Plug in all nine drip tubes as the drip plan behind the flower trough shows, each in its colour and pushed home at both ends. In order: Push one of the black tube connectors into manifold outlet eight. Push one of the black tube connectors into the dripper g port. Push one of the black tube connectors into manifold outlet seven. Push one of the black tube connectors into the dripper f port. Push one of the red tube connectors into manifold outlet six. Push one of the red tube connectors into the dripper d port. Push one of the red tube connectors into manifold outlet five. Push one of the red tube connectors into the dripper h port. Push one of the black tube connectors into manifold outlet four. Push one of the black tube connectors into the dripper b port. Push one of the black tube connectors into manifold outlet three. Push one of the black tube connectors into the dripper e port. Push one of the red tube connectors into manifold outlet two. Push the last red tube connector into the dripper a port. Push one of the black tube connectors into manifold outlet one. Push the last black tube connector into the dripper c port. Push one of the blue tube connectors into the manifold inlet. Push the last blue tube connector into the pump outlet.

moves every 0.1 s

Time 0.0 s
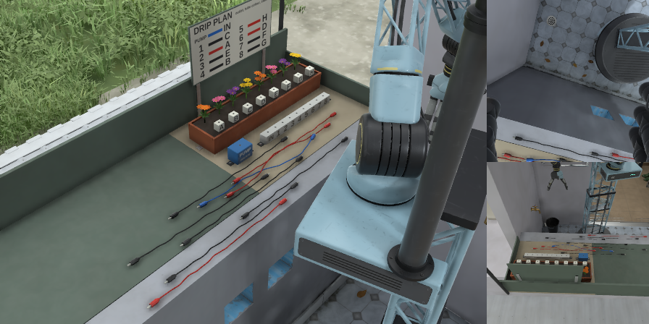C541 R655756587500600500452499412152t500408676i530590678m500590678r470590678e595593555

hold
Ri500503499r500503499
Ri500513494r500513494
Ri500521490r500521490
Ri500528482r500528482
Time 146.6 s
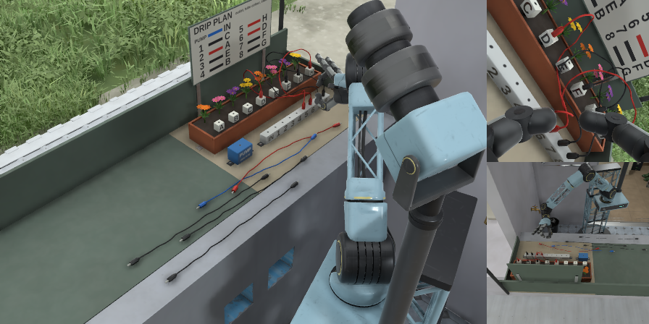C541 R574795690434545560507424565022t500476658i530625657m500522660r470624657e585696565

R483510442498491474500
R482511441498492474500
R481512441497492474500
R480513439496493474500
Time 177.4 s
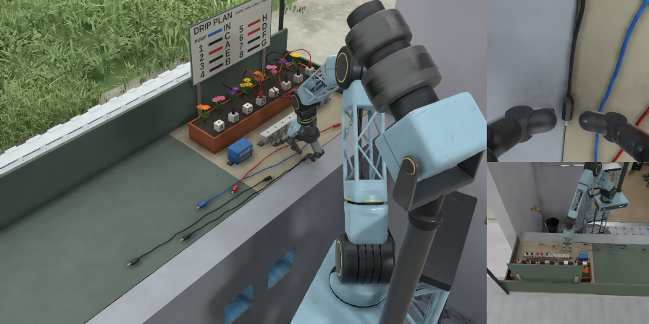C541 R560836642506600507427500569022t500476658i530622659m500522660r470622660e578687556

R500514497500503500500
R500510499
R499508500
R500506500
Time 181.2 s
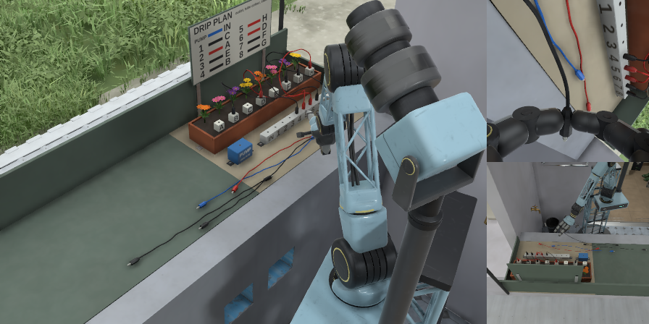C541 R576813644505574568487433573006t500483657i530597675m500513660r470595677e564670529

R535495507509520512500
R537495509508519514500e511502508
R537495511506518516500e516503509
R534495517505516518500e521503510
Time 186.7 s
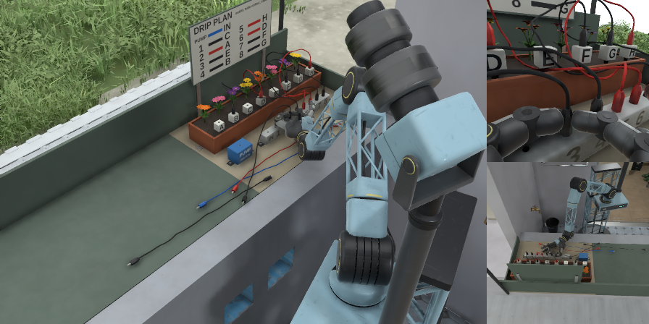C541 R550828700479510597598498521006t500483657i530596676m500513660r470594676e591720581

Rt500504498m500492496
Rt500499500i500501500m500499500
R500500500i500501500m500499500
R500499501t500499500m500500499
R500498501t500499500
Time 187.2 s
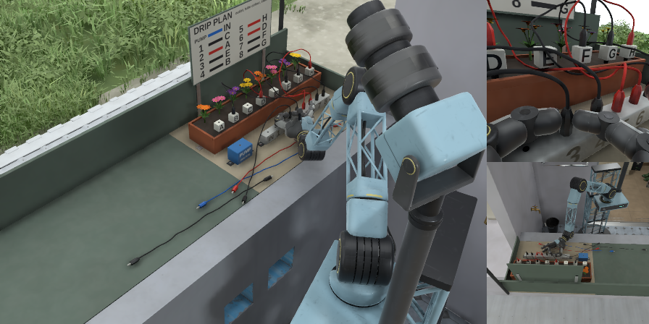C541 R550828700479510597598498521010t500481657i530596676m500515660r470594676e591720581

R500497499t500497500m500502500
R502495489t500493501i500509495m500507500r500510495
R505491478499500500500t500492501i500517490m500509500r500517491
R508482467495500500500t500496500i500521487m500506499r500517491
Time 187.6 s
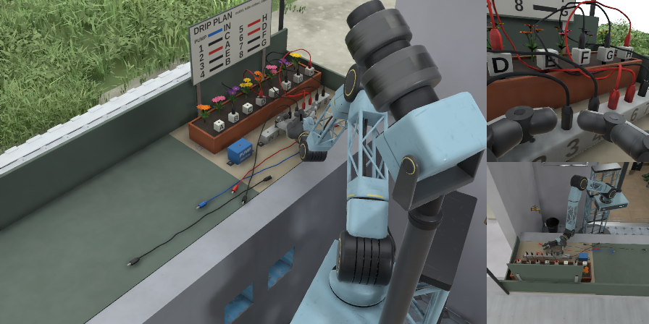C541 R552825694479511597598499521023t500476658i530606670m500521660r470606671e591716579

R509473462491499501500t500499500i500516489m500502500r500516489
R506468463487499501500t500501500i500513490r500514489e513448459
R503470468485499501500i500509493r500512491
R502471471484499501500m500499500
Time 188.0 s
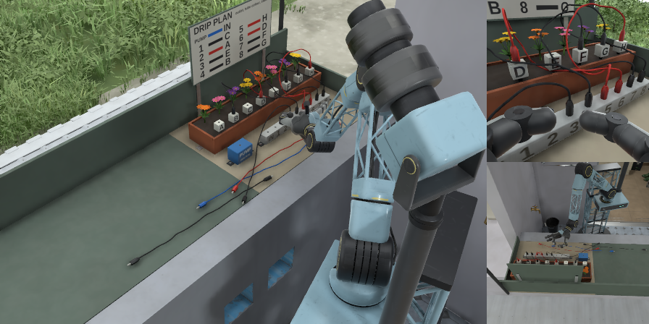C541 R554813679478528593597504522023t500476658i530623659m500522660r470622659e595696564

R494476463481499502500i500503497r500504497
R485481454478499502500
R478488447476500503500
R473493443475501503500i500501499
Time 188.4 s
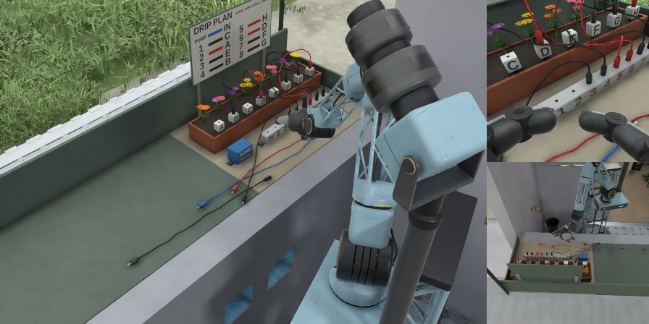C541 R547807659476553581597516519022t500476658i530624657m500522660r470625657e592678543

R470497440474502503500
R466500439474504504500
R469502447476504503500
R476502459481504502500
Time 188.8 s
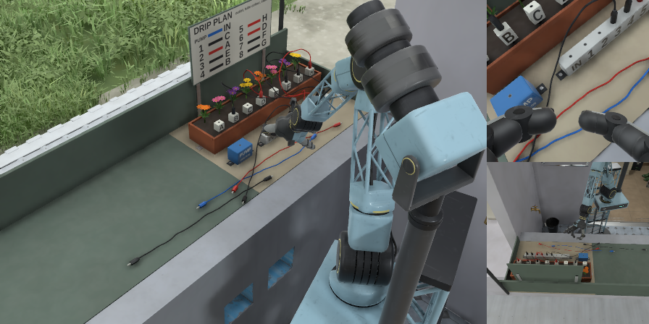C541 R534807636476575561597525507022t500476658i530625657m500522660r470624657e582667526

R481502469486504501500
R483502473488503501500
R483503473488503500500
R484503473488504500500e479496486
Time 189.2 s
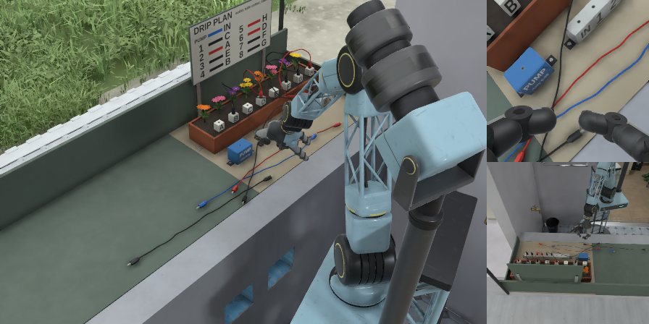C541 R528808624478584549596527498022t500476658i530625657m500522660r470624657e572664518

R481504471487505500500e483497488
R482504471488505499500e487498491
R483504472488505499500
R480506467486506498500
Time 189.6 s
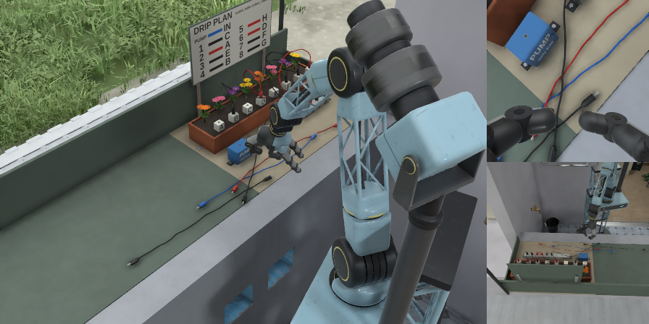C541 R520810611481592536596525485022t500476658i530625657m500522660r470624657e566663514

R476508462484507498500
R473511458482508497500
R471516453480509495500e481506508
R471524453478509494500e477511518
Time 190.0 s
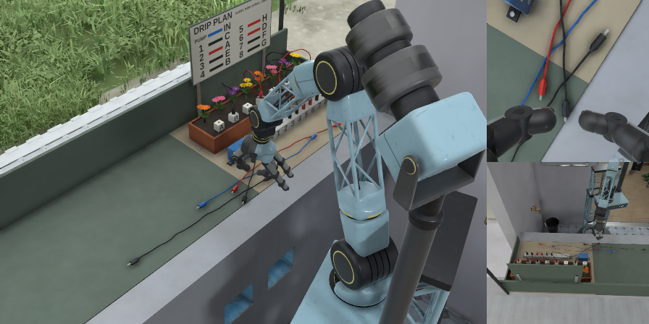C541 R509815592489599513594514468022t500476658i530625657m500522660r470624657e558664513

R477534465479508494500
R485539480482506495500
R493535492488504497500
R499525497493502499500
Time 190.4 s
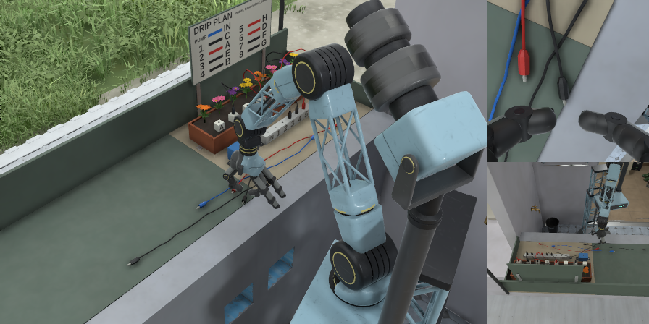C541 R503830584496600492591501459022t500476658i530625657m500522660r470624657e548672526

R500512499
hold
R500500500500500500500
hold
R500502502500499500500
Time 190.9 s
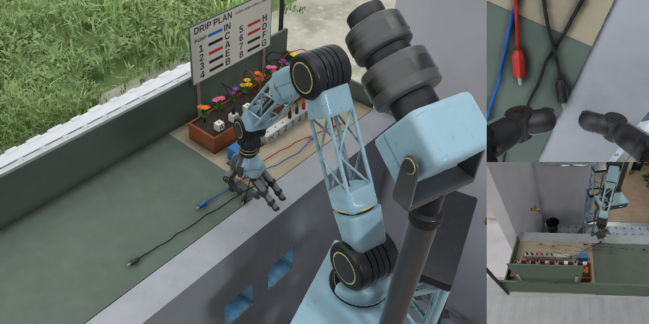C541 R503832584496599490591500458022t500476658i530625657m500522660r470624657e547674529

R500506506500495500500
R500510510500491500500
R499511512500489500500
R499511510500490500500
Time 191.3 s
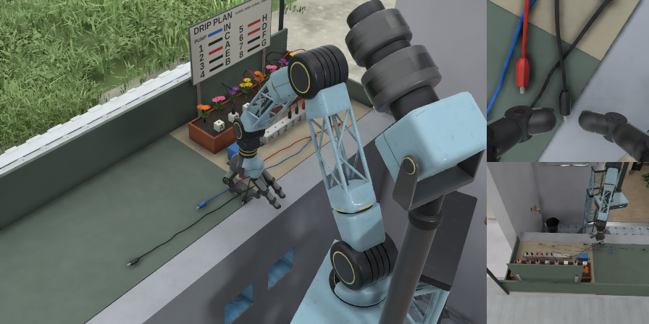C541 R503834587496599490594500467022t500476658i530625657m500522660r470624657e546677533

R500512506
R500512502
R500510500501500500500
R500507500
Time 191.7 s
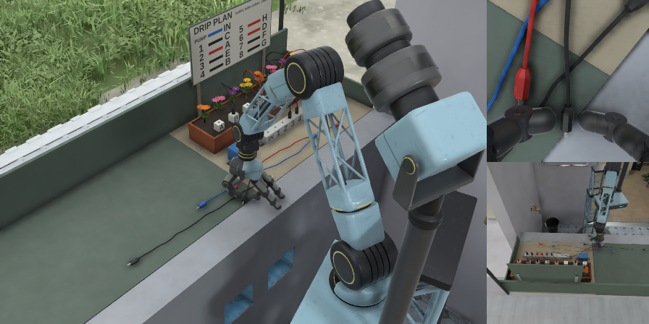C541 R503840589497599490596500473022t500476658i530625657m500522660r470624657e544680537

R500505500
R500505500e501503504
Re502502504
hold
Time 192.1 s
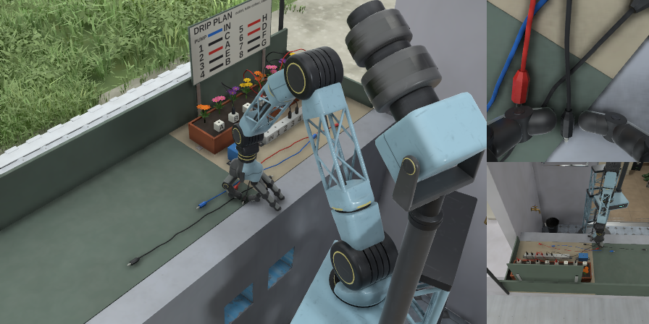C541 R503841589497599490596500473022t500476658i530625657m500521660r470624657e544680538

hold
Rt500502500m500498500
Rt500505500m500496500
hold
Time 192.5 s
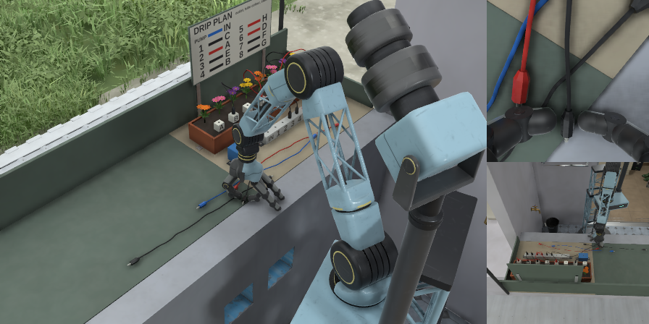C541 R503841589497600490596500473020t500477658i530625657m500520659r470624657e544680538

Rm500496500
Rt500504500m500496500
Rt500498501m500496501
Rt500498500m500496500
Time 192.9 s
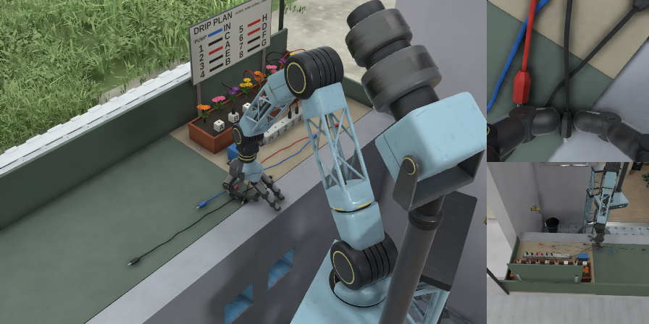C541 R503841590497600491596500473012t500480658i530625657m500515660r470624657e544680538

Rt500501500m500499500
Rt500508497i500496504m500489494r500498502
Rt500515493i500494505m500480487r500494505
Rt500518490i500493506m500475483r500491507
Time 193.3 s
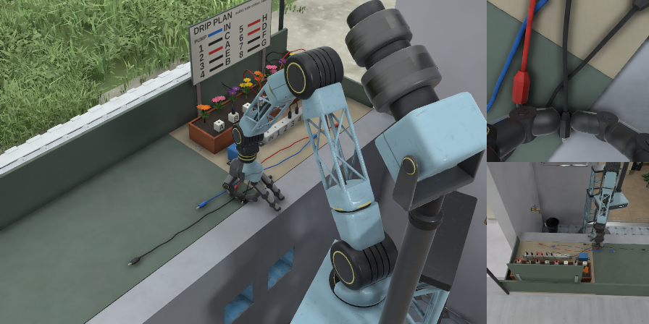C541 R503841589497600490596500473008t500481657i530624657m500512659r470623659e544680538

Rt500517491i500493506r500492507
Ri500492506r500492506
Rt500516491m500476484r500492506
Rt500517491i500492506m500475484
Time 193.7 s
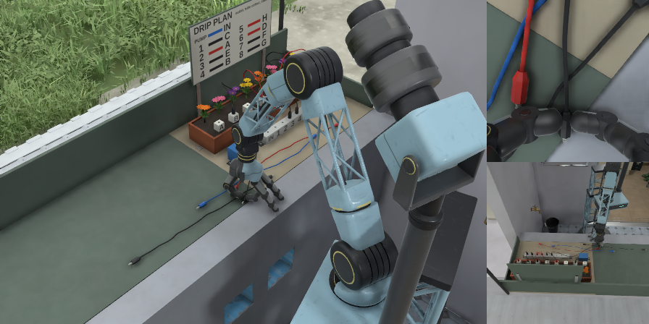C541 R503841589498600490596499473007t500482657i530621660m500512658r470615665e544680538

R500499500i500492506r500492505
R500489503r500492505
R502476506502499502500i500492506r500492505
R504460509506498502500i500492505m500474483r500492505
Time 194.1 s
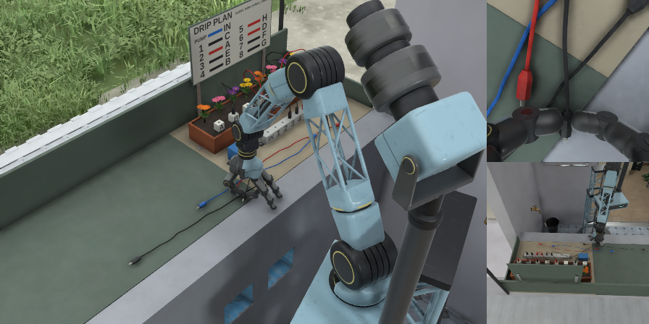C541 R504837591498600491596500474006t500483657i530614665m500513659r470607670e546678535

R504448512510497502500i500492505r500492505
R500440517513496502500i500492505
R495439523515495502500i500492505e518478460
R488440529515495502500i500492504r500499500e515484467
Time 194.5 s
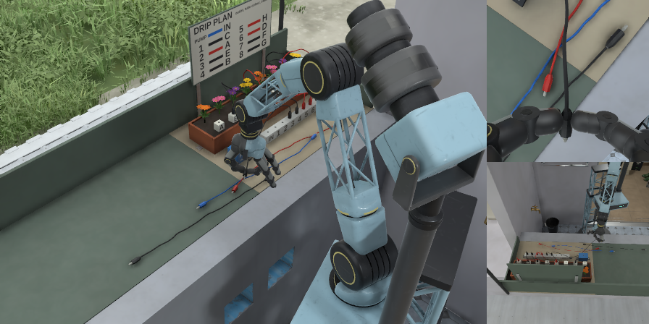C541 R504813598495599509598507480006t500483657i530605671m500513659r470600675e553667519

R483443533515495501500i500492504e509489475
R479446535515495501500i500493504
R477449537516495502500i500495503r500498501
R476452540516495502500
